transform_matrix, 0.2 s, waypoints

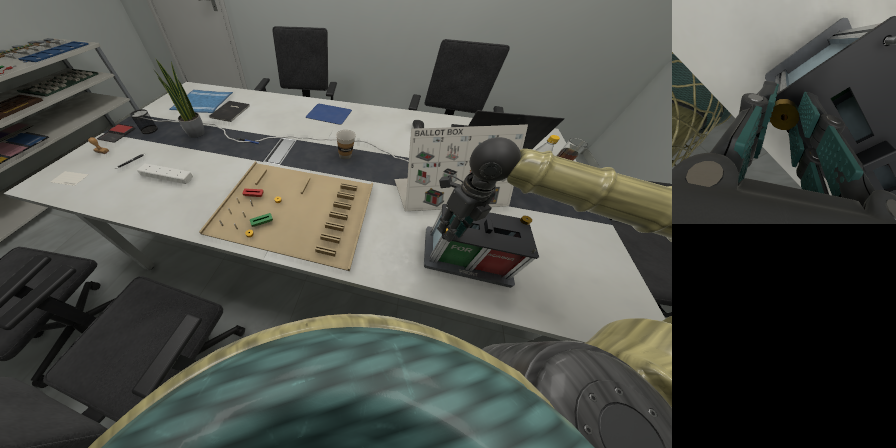R 438 -436 179, 1 0 -100, 14 -99 0, 24. Base. Head -15 51. Camera 124 -21 710, 61 -16 -78, -26 -97 0
matrix: 0.990 0.140 0.007 0.438 0.140 -0.990 -0.001 -0.436 0.006 0.001 -1.000 0.179; gripper: 0.024
base: 0.000 0.000 0.000
head: -0.260 0.890

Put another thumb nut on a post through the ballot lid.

matrix: 0.990 0.140 0.006 0.439 0.140 -0.990 -0.001 -0.435 0.006 0.001 -1.000 0.176; gripper: 0.000
head: -0.259 0.890
